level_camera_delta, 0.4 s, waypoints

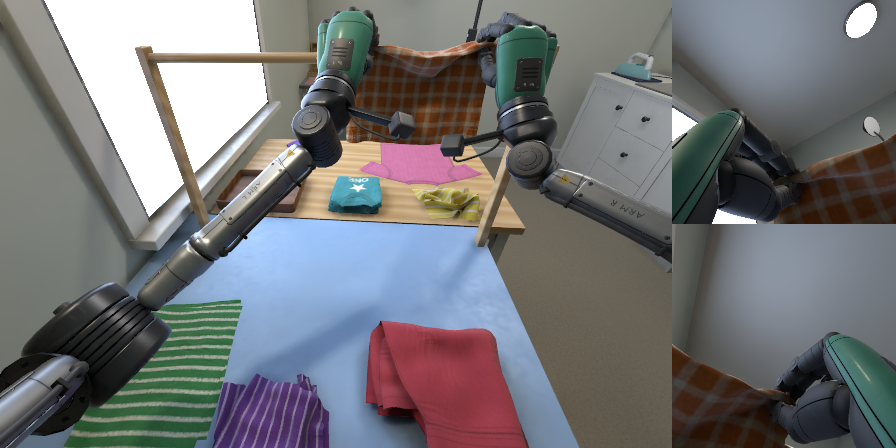R 232 60 542, -3 -8 100, 0 -100 -8, 0, tips 15 40 123, 20 54 125, 4 53 125, -12 48 120, -27 58 109. L 54 57 560, 31 9 94, -3 100 -9, 0, tips 15 -34 125, 22 -47 125, 4 -48 126, -12 -47 121, -27 -56 109. Base. Head 6 29. Camera 1286, -1 60 80, 100 1 0

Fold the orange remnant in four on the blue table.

R497476481488499500501t502514495i500490497m500496498r500501501l500500500 L497476481493499502500t501491497i499503499m501503499r499501499l499499500 B500500500
